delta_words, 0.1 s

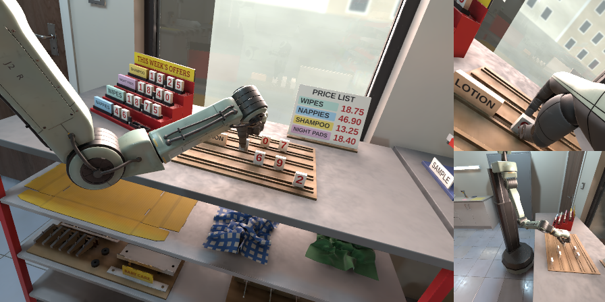R 110 364 801, 9 94 33, 26 -34 91, 8, tips 19 37 149, 21 76 151, 8 52 90, -13 48 80. Base. Camera 1269, 6 46 89, 99 -14 0

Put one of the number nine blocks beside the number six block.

R right 1 down 4 tipaway 0 close 8t500506500i501493500m500500500r500500500 B500500500
